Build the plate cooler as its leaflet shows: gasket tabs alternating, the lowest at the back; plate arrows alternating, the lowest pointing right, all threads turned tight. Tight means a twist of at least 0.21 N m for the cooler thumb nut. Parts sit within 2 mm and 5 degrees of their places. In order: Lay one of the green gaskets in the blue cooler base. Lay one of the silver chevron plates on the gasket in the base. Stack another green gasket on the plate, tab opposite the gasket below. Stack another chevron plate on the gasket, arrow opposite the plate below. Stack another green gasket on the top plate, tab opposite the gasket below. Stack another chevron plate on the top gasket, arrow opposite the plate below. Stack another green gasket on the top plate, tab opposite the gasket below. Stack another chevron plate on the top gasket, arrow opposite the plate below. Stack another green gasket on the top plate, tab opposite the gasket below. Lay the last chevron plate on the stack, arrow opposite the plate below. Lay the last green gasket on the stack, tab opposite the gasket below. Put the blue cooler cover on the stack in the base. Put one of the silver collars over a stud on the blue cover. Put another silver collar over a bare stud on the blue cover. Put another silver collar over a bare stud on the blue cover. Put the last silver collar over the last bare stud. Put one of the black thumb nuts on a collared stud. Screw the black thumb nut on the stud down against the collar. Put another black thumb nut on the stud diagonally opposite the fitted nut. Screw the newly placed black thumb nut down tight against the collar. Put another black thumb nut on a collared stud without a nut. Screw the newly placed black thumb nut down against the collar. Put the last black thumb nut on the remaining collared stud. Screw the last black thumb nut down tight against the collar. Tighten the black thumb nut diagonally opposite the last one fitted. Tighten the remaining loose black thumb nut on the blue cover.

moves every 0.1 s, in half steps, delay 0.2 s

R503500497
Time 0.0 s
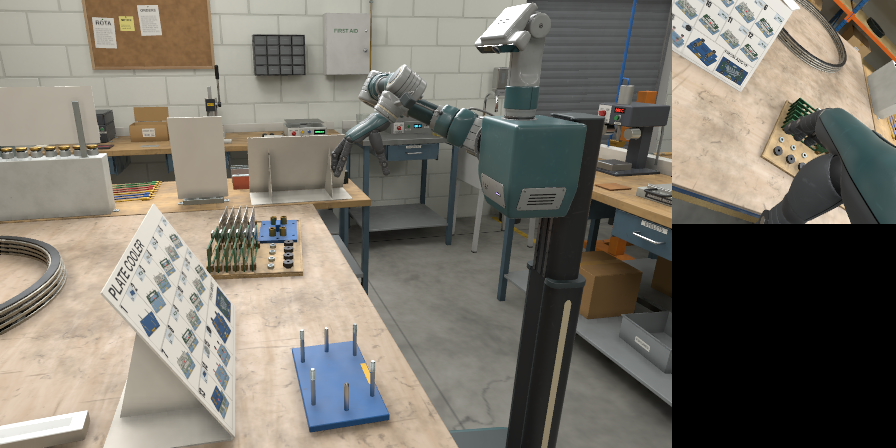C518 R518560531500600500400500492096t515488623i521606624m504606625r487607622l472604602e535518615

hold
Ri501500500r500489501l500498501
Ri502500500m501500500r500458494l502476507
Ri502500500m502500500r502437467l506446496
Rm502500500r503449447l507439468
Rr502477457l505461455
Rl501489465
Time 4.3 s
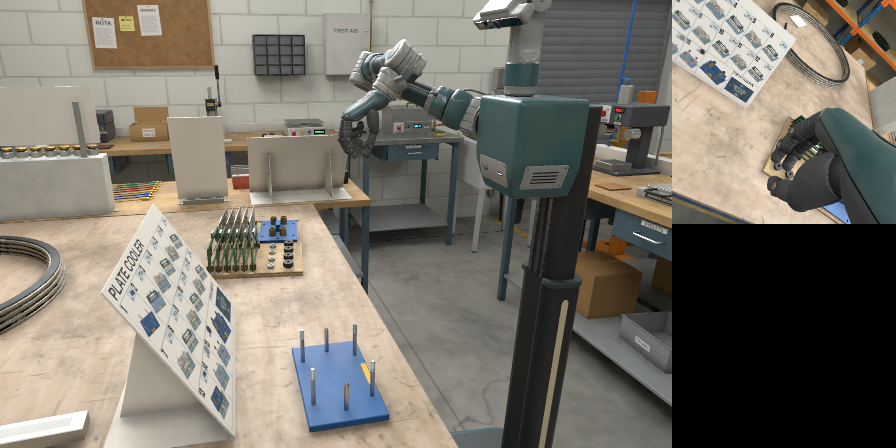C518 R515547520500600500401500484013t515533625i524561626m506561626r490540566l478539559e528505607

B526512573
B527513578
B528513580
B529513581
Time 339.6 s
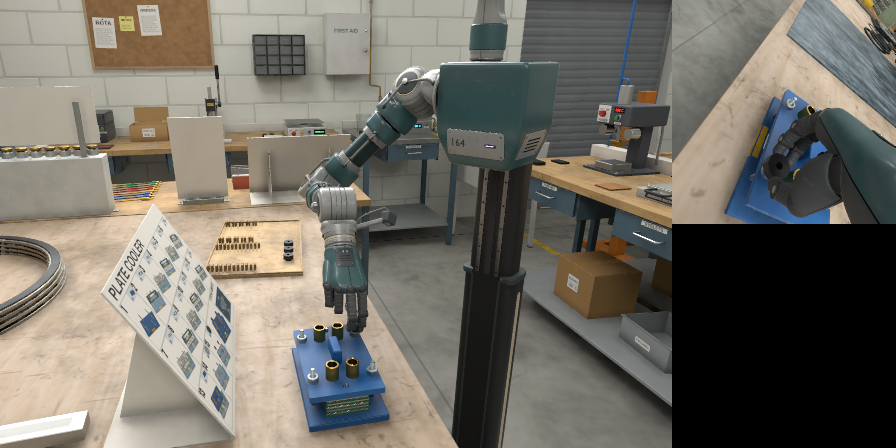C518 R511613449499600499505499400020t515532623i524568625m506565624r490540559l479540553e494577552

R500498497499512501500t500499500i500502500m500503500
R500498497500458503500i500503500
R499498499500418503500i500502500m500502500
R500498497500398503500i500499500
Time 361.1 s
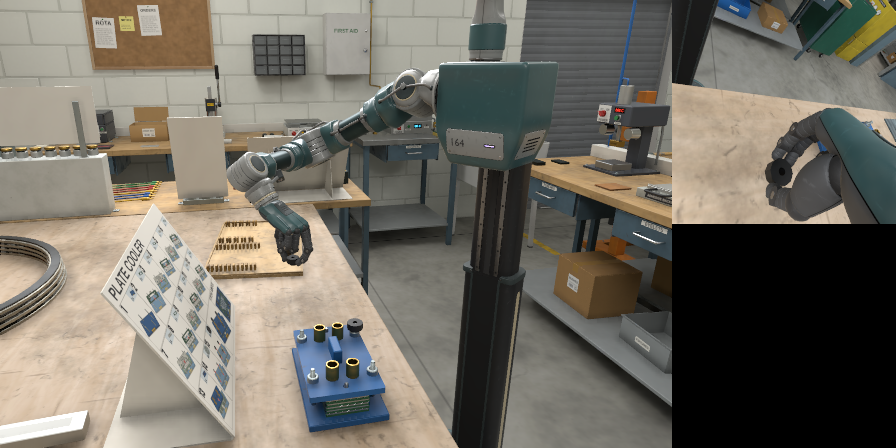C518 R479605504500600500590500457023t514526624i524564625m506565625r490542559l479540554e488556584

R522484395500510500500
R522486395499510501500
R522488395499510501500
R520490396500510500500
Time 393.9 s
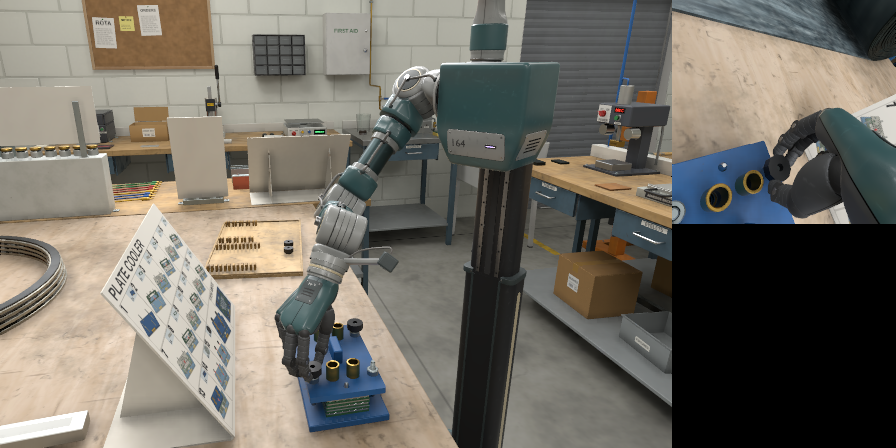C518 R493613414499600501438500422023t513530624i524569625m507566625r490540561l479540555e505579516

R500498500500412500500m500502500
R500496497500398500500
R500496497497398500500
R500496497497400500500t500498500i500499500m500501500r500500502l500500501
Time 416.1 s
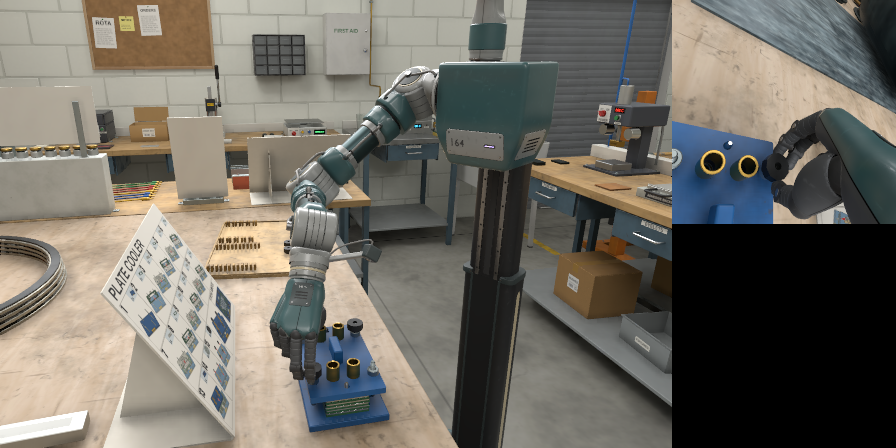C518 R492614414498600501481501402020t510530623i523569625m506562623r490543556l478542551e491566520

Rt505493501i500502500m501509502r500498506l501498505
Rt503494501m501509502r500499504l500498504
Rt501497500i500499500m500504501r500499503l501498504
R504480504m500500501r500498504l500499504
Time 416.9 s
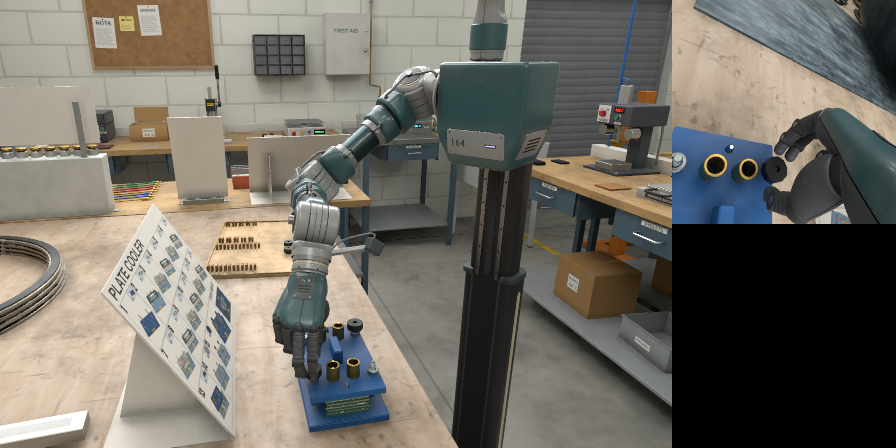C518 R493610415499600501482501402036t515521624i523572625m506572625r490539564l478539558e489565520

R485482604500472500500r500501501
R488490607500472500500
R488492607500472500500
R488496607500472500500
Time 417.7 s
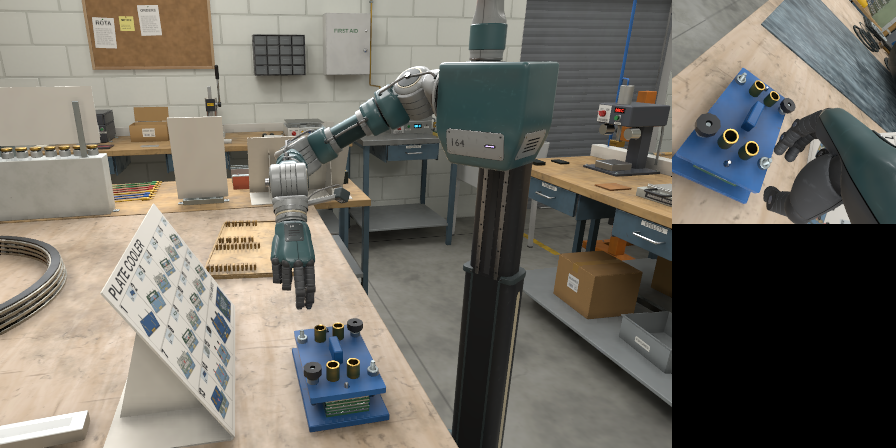C518 R487602454498600500518500402035t515521624i523572625m507572625r490540566l479539560e479555559

R487506609500474500500
R487508609501476499500
R485510607501476499500
R485510607500476500500
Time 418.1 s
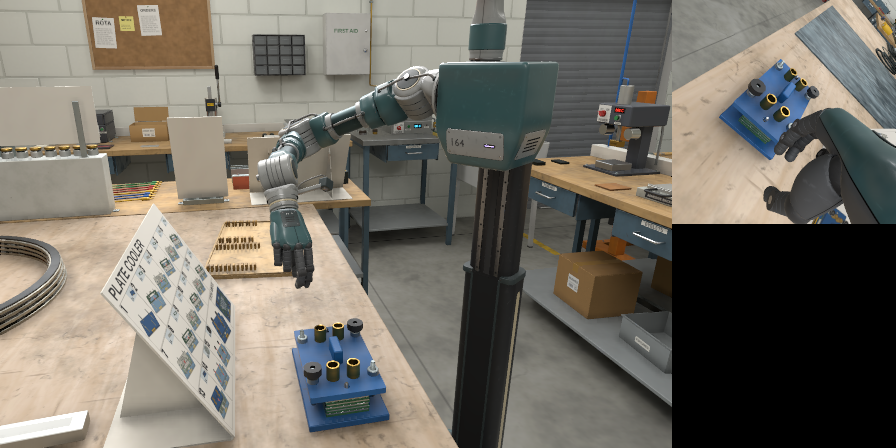C518 R484603477498600500536500407035t515521624i523572625m507572625r490540566l479539560e480546579

R485512607501476501500
R487512609501474501500
R488514607501474501500
R487516606501476501500
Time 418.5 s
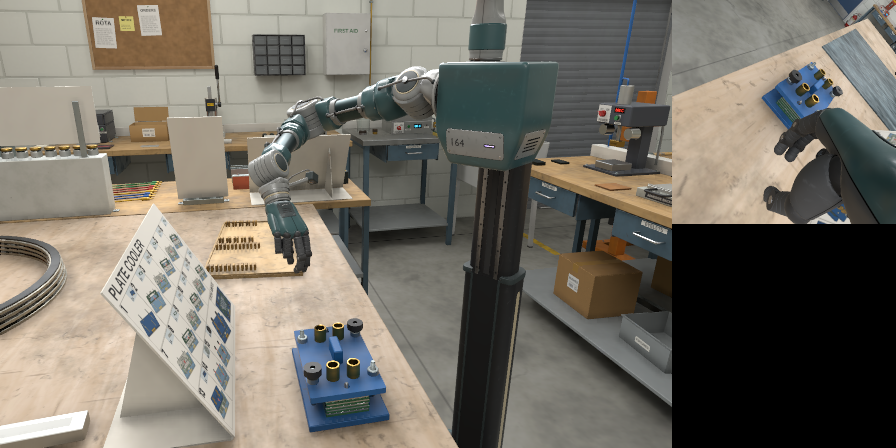C518 R480605499499600499551500414035t515521624i523572625m507572625r490540566l479539560e485534594

R485516607503476500500
R485516607501474499500
R487516606500474500500
R487518606501474501500
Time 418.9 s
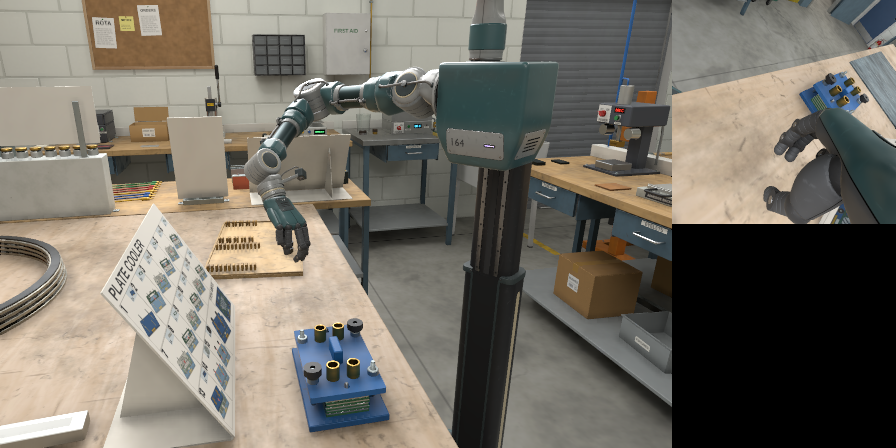C518 R477608522499600500566501424035t515521624i523572625m507572625r490540566l479539560e489521602

R488518607501474501500
R487518609501474501500
R485518607501474501500
R487518606503474500500
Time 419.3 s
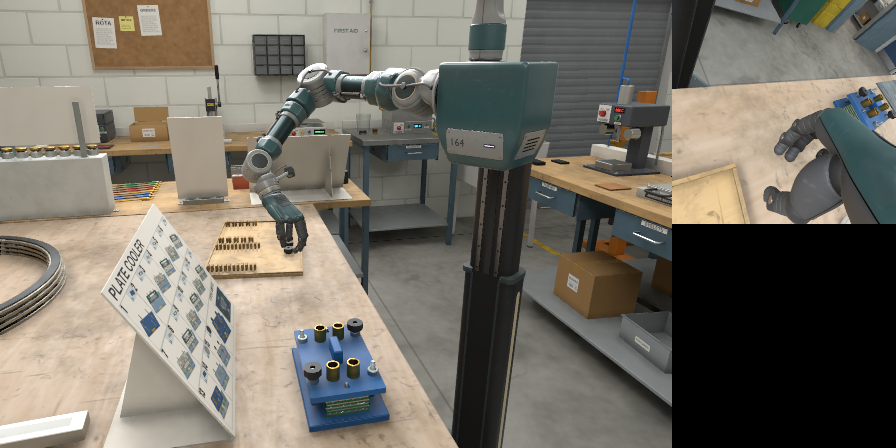C518 R474611544499600499578500438035t515521624i523572625m507572625r490540566l479539560e492512606

R487518606503472500500
R488518607500472500500
R488520607500472500500
R488518607501470501500
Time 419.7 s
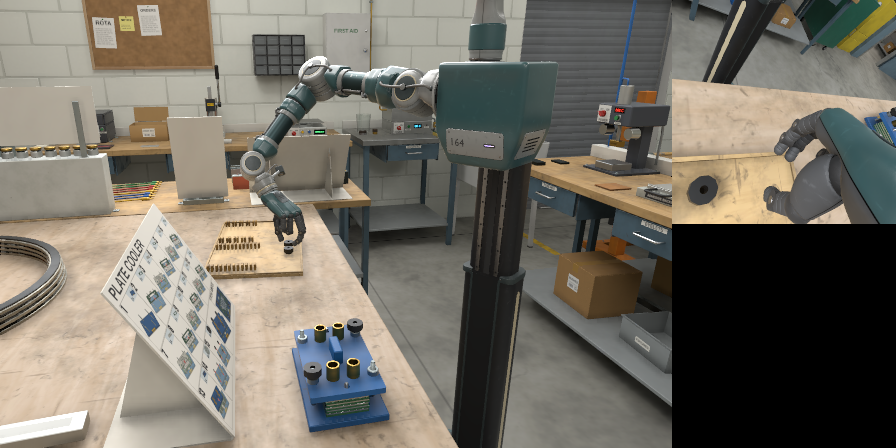C518 R470615566500600500588500453035t515521624i523572625m507572625r490540566l479539560e493508606

R487518606501468501500
R492512579503476500500
R499506537
hold
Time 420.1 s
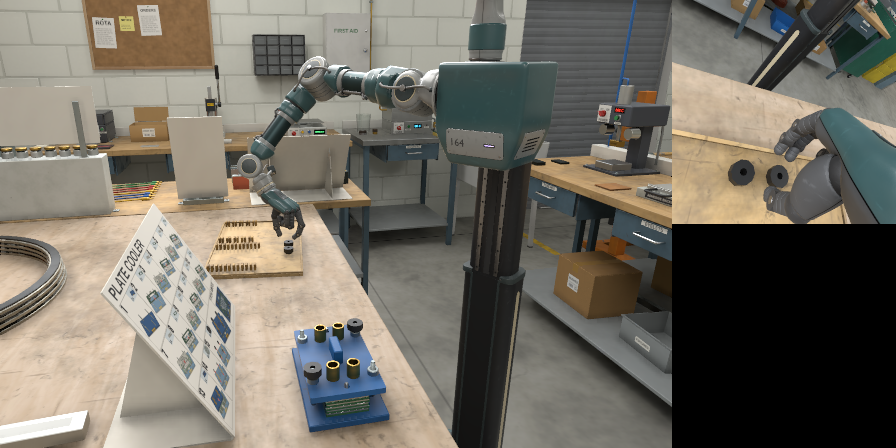C518 R467618589500600499596500473035t515521624i523572625m507572625r490540566l479539560e493509606

R503498497501500501500
hold
R501510499
R504526499
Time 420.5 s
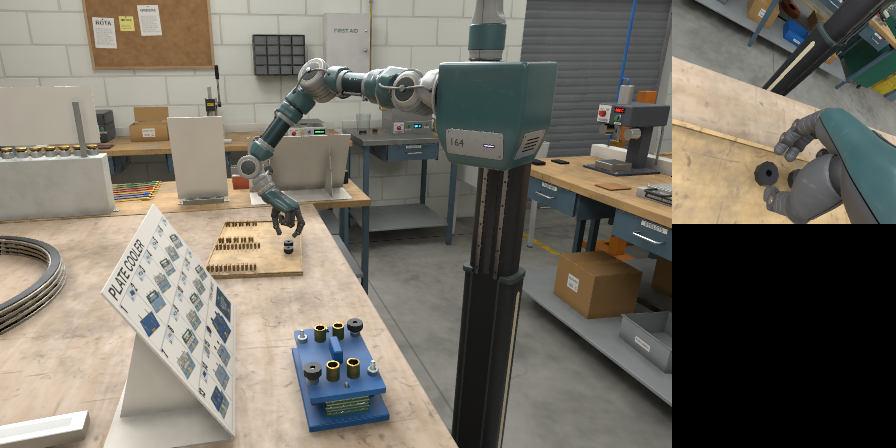C518 R467619594500600500597500478035t515521624i523572625m507572625r490540566l479539560e493510606

R504532499
R503528500
R503518500
R504508499
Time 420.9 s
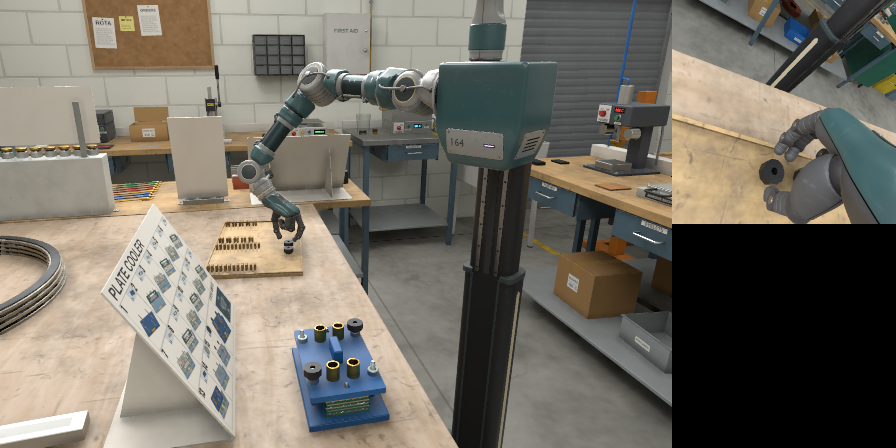C518 R467623594500600500597500478035t515521624i523572625m507572625r490540566l479539560e492513606

hold
Ri500499500
Rt500504500i500495500m500495500
hold
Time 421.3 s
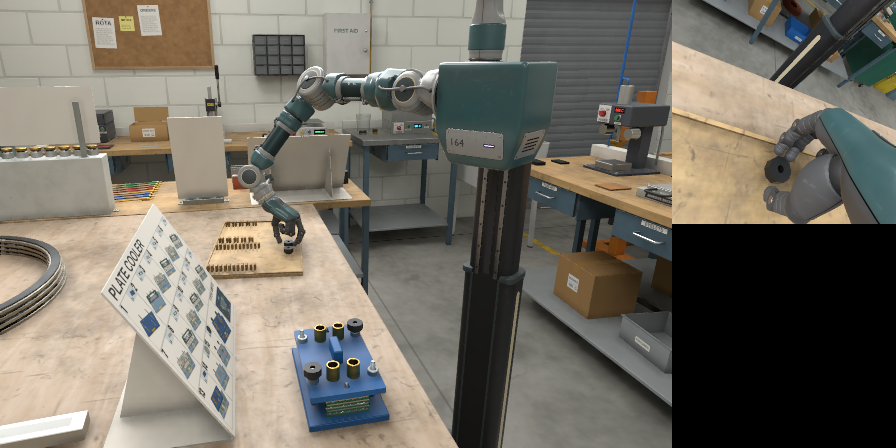C518 R467626594500600500597500478035t515521624i523572625m507572625r490540566l479539560e492515606

Ri500495500
Rt500503501i500495500m500495500
Ri500495500
Rt500503500i500494500m500495500
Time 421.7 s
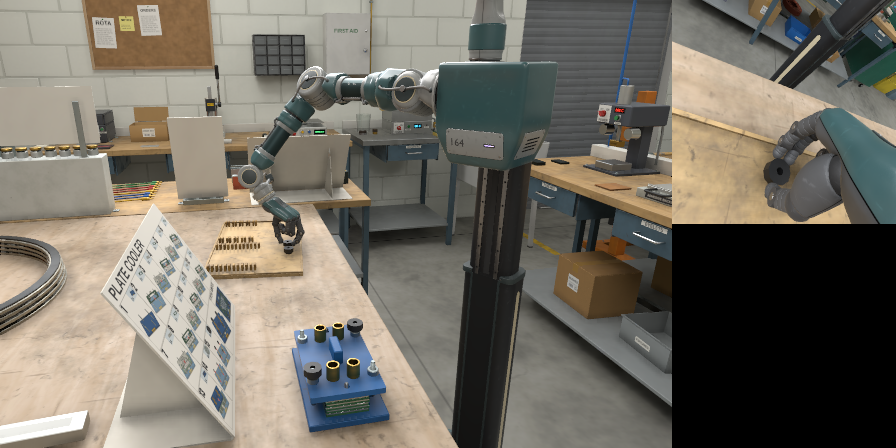C518 R467626594500600500597500478027t515525624i523566625m507567625r490540566l479539560e492515606

Ri500499499m500499499
Rt500507498i500498499m500498499r500500498l500500498
R501494499r500500497l500500497
R503482500t500507498i499497499m500497499
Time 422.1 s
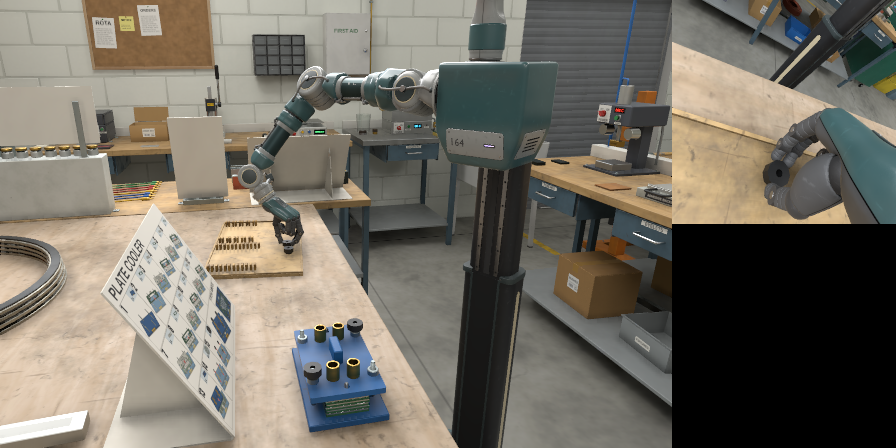C518 R467626594500600500597500478024t515525625i524563626m507565625r490540566l479539560e492515606

R503460500t500506499i499496499r500500497l501500497
R503436500
R501440499
R503468500r500501498l500501498
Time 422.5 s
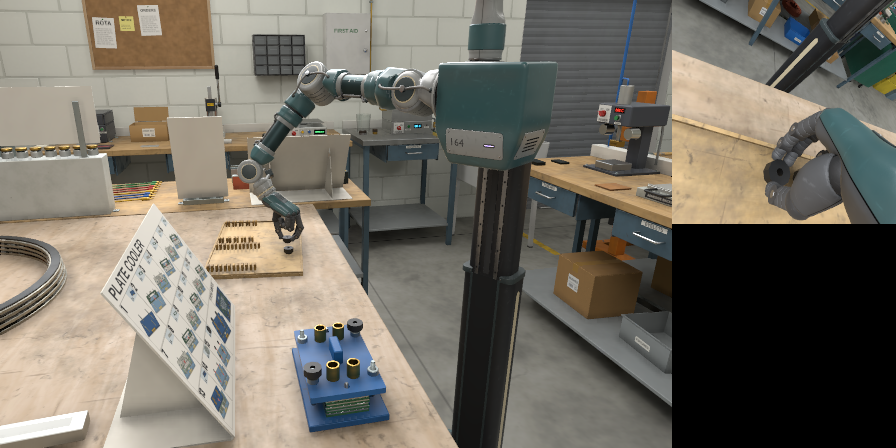C518 R467621594500600500597500478023t515526624i524563625m507565625r490540562l479539556e492512606

R504492499
hold
hold
R509494472r499501499l500501499
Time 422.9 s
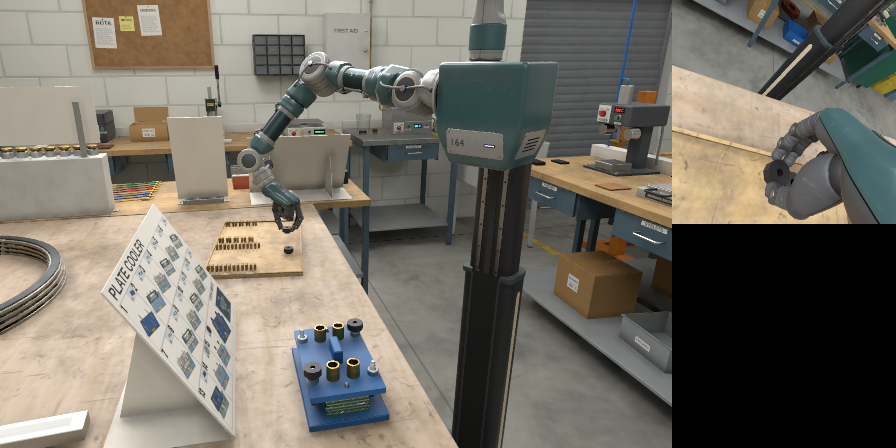C518 R467614594500600500597500478023t515526624i524563625m507565625r490541560l479540554e494506607

R523488431500502500500
R532484402500506500500
R533482392
R532482394499506501500
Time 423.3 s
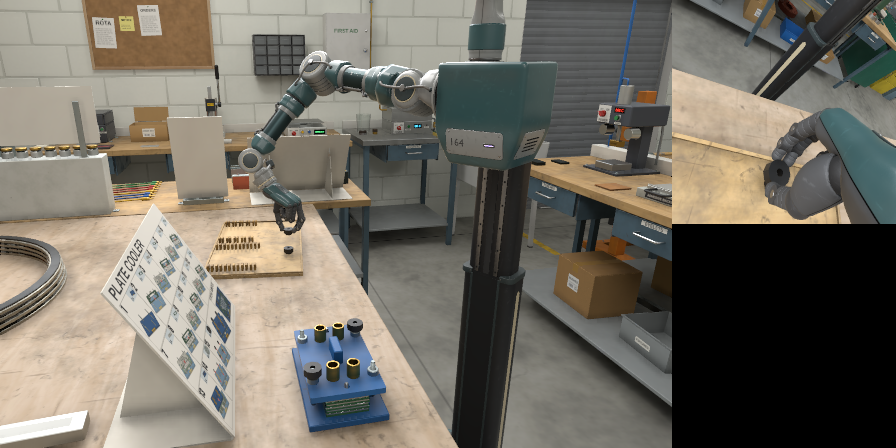C518 R470613585500600500597500477023t515526624i524563625m507565625r490542559l478541553e494505607

R533482395499506501500
R535482396
R536482395499504499500
R535482394499506499500
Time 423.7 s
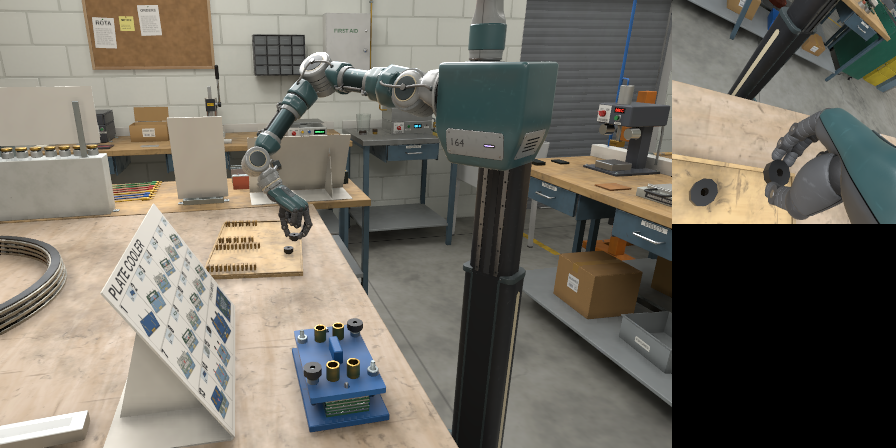C518 R476610563499600500596501473023t515526624i524563625m507565625r490542559l478541553e493506607

R535482394
R533484395500504500500
R533484395500506500500
R536484395
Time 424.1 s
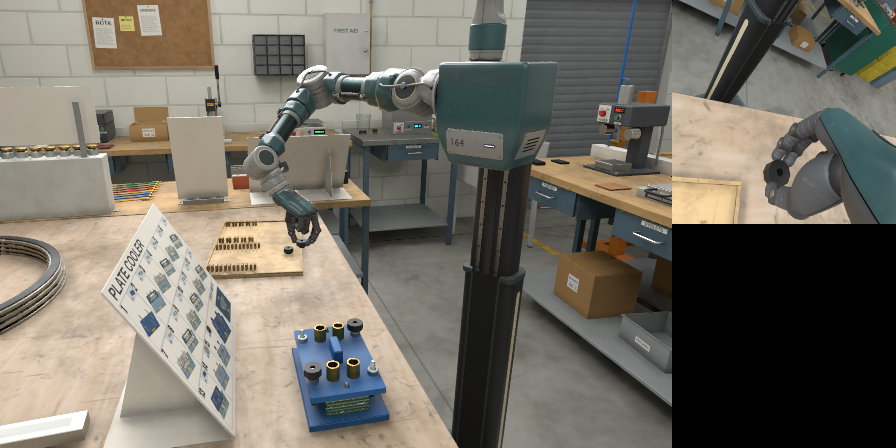C518 R483606538499600500595501470023t515526624i524563625m507565625r490542559l478541553e490518604

R536484395497504500500
R535484396497504500500e477566453
R535486396499506501500
R535486394
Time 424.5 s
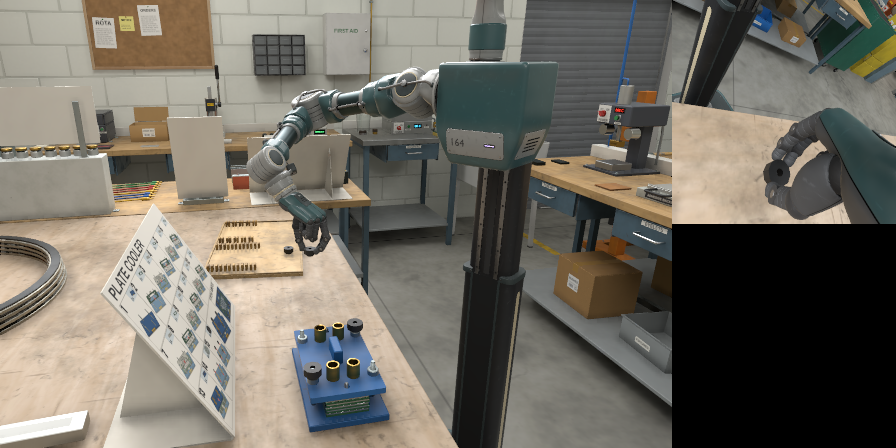C518 R488604519499600500594501467023t515526624i524563625m507565625r490542559l478541553e487530598

R536488395500504500500
R536488395500504500500t501507499
R535490396500506500500
R535492396
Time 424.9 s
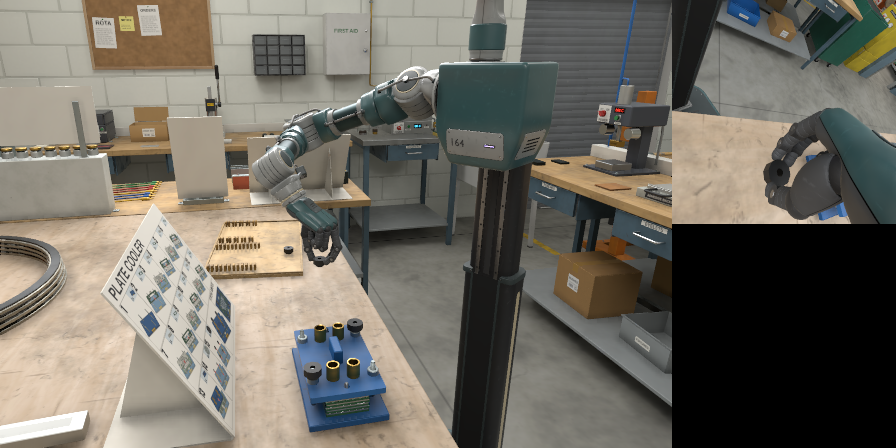C518 R495602497498600500593502464023t515526624i524563625m507565625r490542559l478541553e482544584

R535492396497504500500
R536494395499504501500
R536496395499506501500
R535496394e503518398
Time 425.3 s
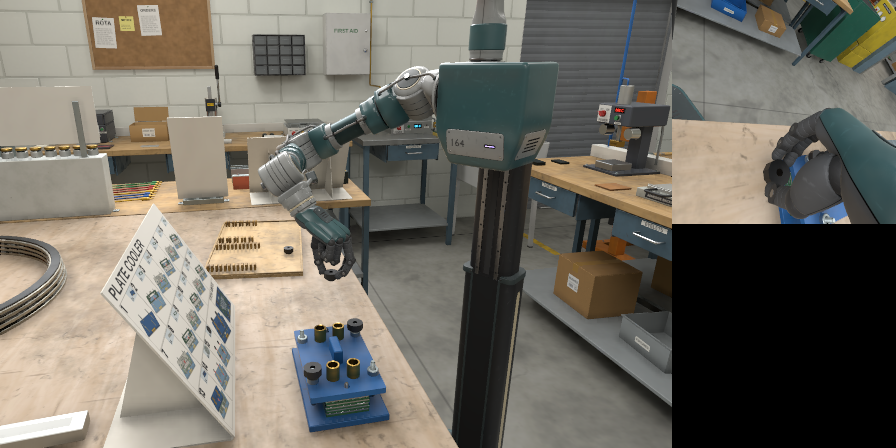C518 R501600475498600500592502461023t515526625i524563625m507565625r490542559l478541553e480555564

R533498395500504500500e506512398
R533500395500506500500
R536504395499506501500
R536506395499504501500
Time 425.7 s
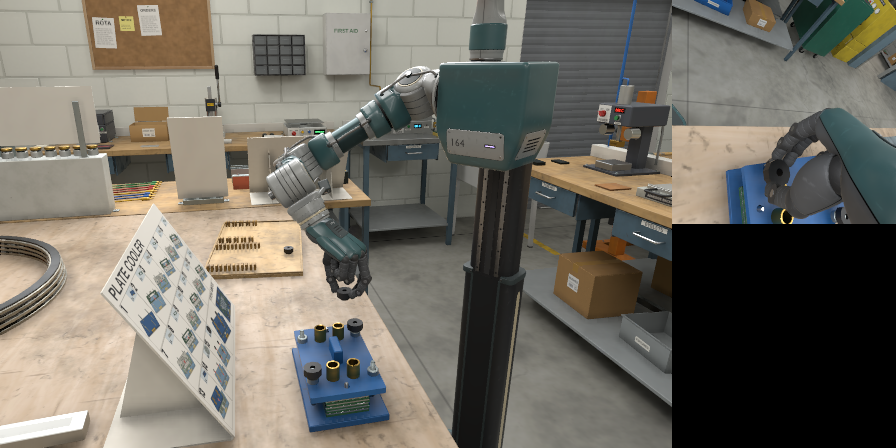C518 R508600453498600501591502458023t515526625i524563625m507565625r490542559l478541553e480559542

R535510396499504501500
R533514401499506501500
R533516406
R525520430497504500500
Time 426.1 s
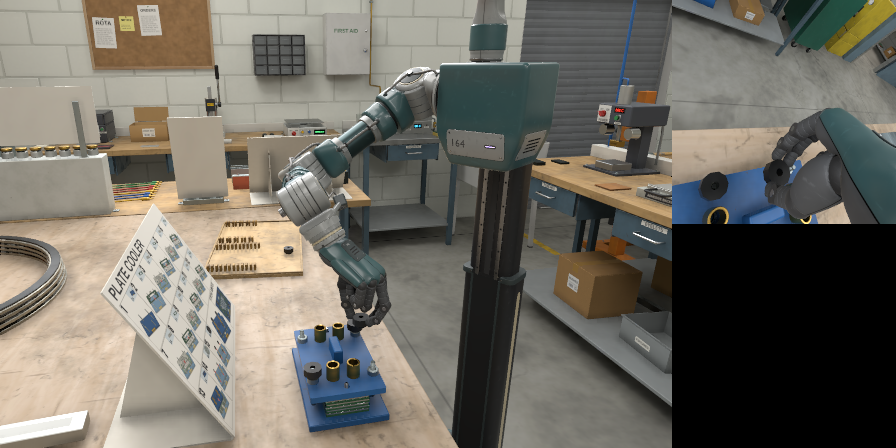C518 R514602431497600501589503455023t515526625i524563625m507565625r490542559l478541553e486561521

R515524461
R505522487499502501500
hold
hold
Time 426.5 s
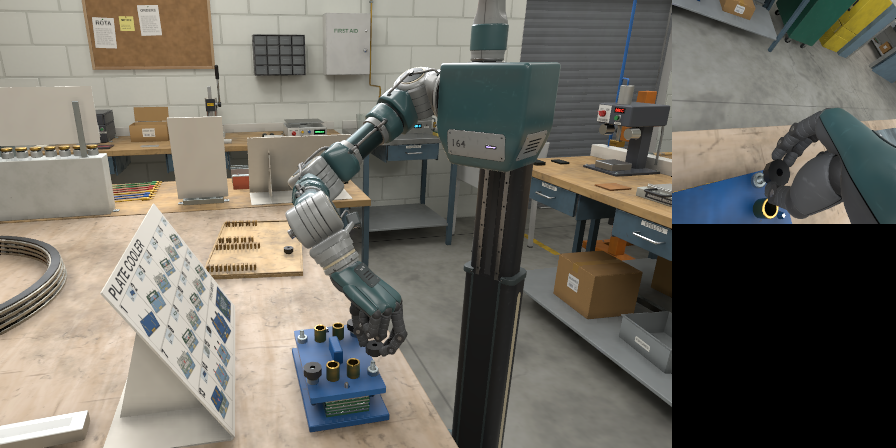C518 R518607418497600500588503453023t515527625i524563625m507565625r490542559l478541553e492561508

hold
R504500499
R503506497
R501510499
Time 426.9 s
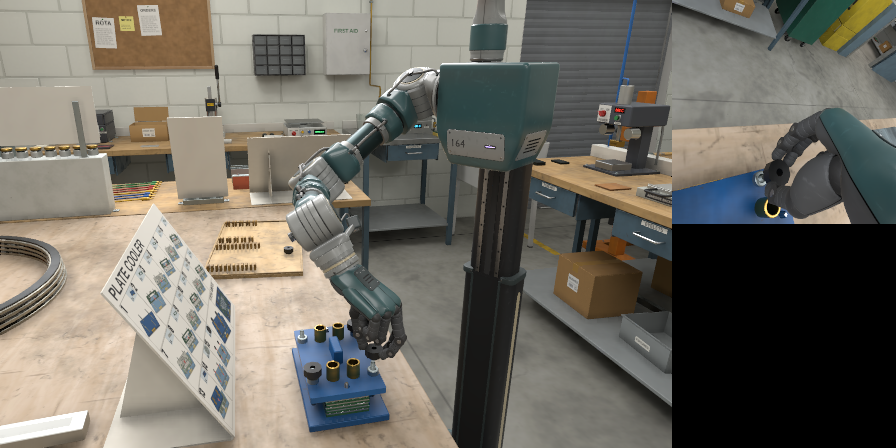C518 R518607419497600500588503453023t515527625i524563625m507565625r490542559l478541553e493561508

R500512500
R503510500
R503510500
R503512500
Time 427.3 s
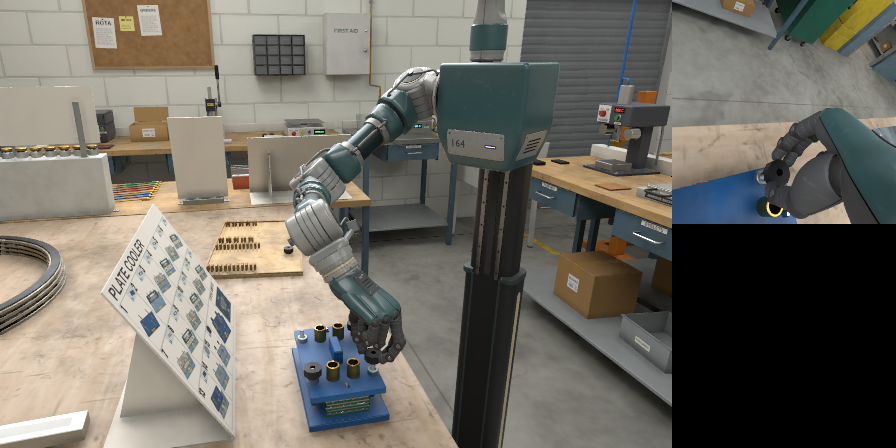C518 R517609418497600500588503453023t515527625i524563625m507565625r490542559l478541553e493562507

R503512500
hold
Ri500498500
hold
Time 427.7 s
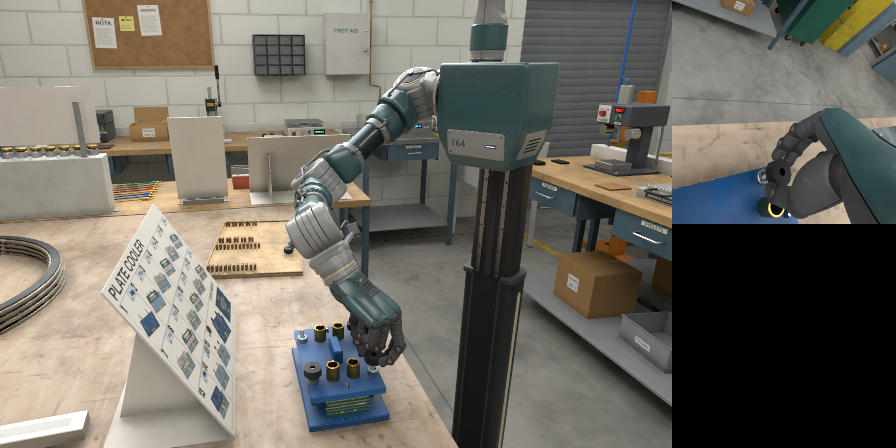C518 R518611418497600499588503453022t515527625i524563625m507565625r490542559l478541553e494562507

R503502503
R504496502
R504488502
R504488502
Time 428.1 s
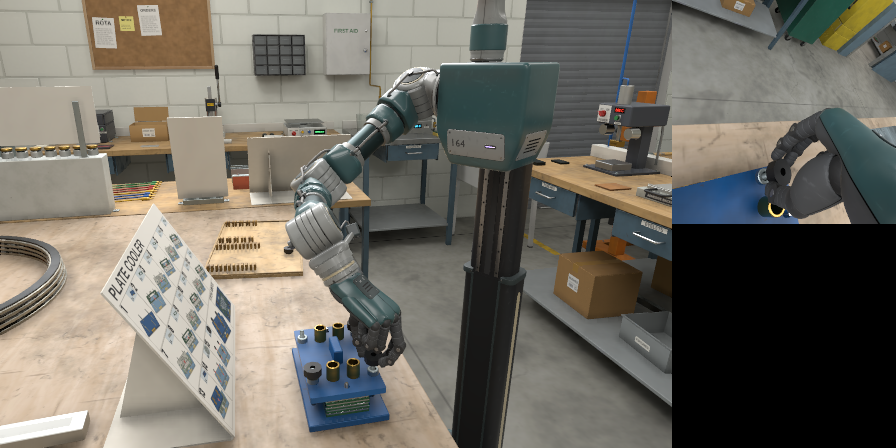C518 R518611418497600500588503453022t515527625i524563626m507565625r490542559l478541553e494562507

hold
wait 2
R501498504
R501498507
R500502506
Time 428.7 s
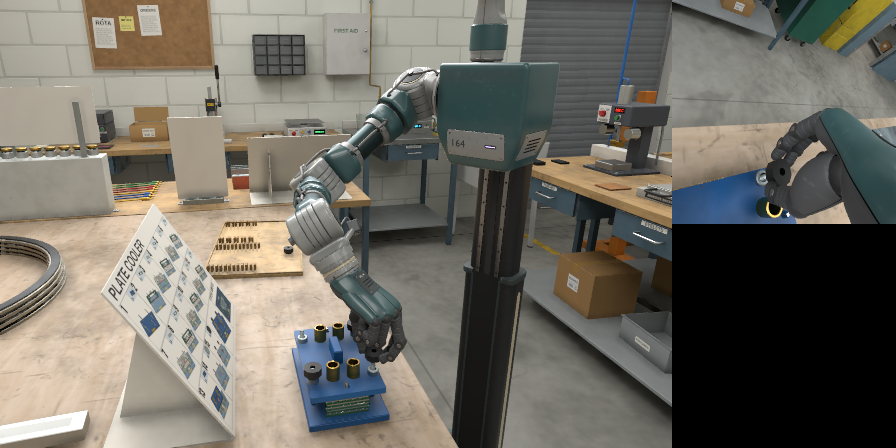C518 R518609418497600500588503453022t516527625i524563626m507565625r490542559l478541553e494562507

R501508501
R503512500
R506510500
R503506500
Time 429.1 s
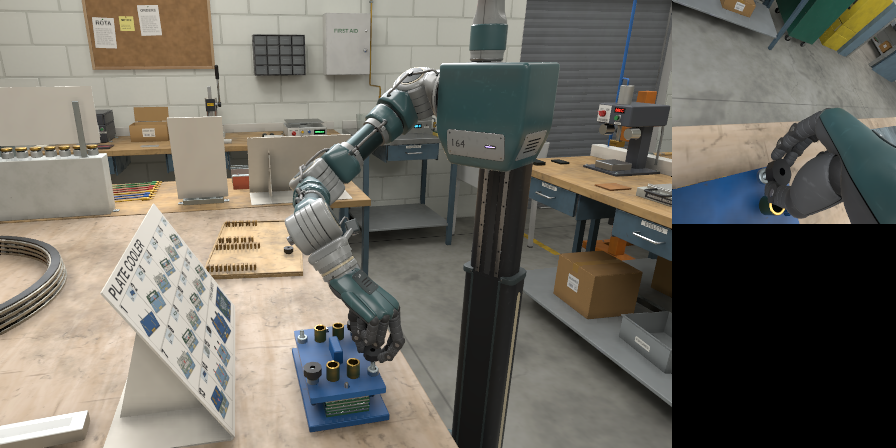C518 R517610419497600500588503453022t516527625i524563626m507565625r490542559l478541553e493562508

R503506500
hold
hold
hold
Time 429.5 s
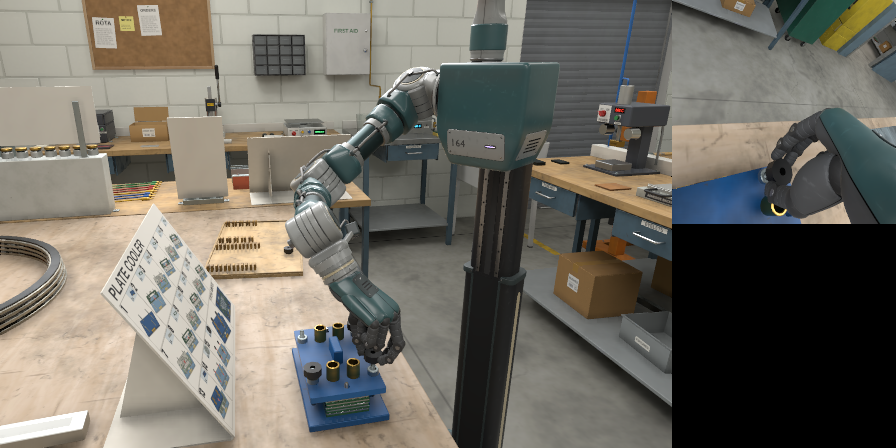C518 R517611419497600500588503453022t516527625i524563626m507565625r490542559l478541553e494563508

hold
R503498503
hold
hold
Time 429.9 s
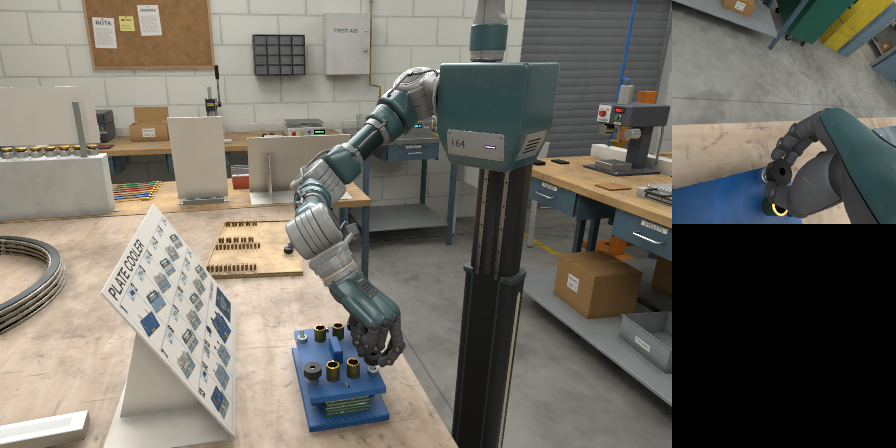C518 R517611419497600500588503453022t516527625i524563626m507565625r490542559l478541553e494563508

hold
R503502503t500508498i499496499m499495499
R501506501500504500500t500511497i499495498m499494498r500501499l500500499
R501506501500526500500t501512497i499494498r500501498
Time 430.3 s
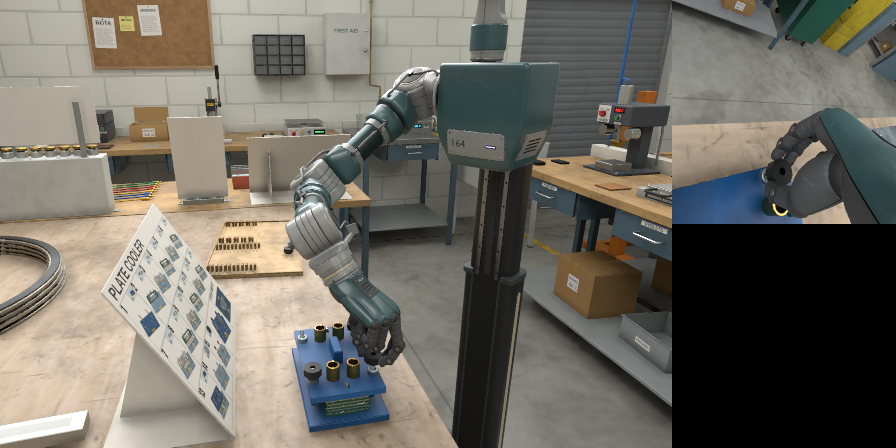C518 R517611419497600500588503453022t516527625i524563626m507565625r490542559l478541553e494563509

R501504499500552500500t501512497i499494498m500492498r500501498l500501498e490512534
R500500500500578500500r500501498
R500500500501594499500
R500500500500602497500
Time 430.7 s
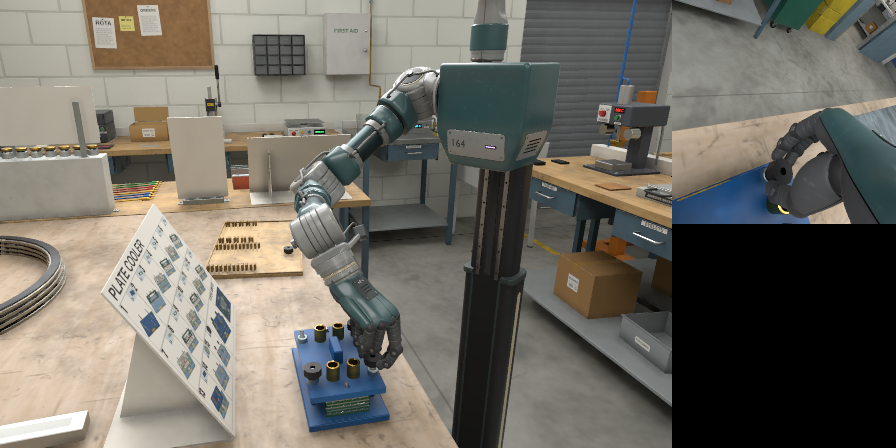C518 R517612419497600500578503438021t515528624i524563625m506565625r490542557l478541552e493565512

R500502500499604499500
R500502500500604500500
R500502500500600500500t499509498i499494499m500493498
R499502501500586500500t499503499i500498499m500498499
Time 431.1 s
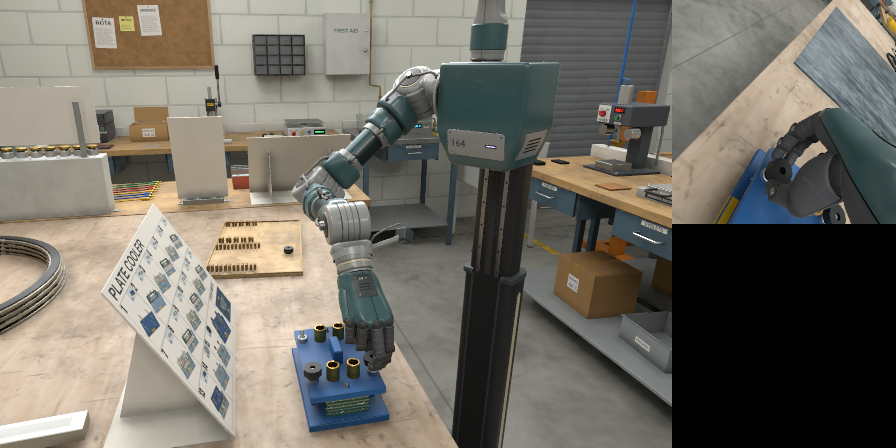C518 R517612419498600502520502402021t516529624i524564625m506565626r490543556l478542551e494571521

R499502501499566501500t499500500i500501500m500501500
R499502501501540501500t500499500m500502500
R499500501501516501500t499499500i500502500m500502500
R500500500t499498500i500502500m500503500
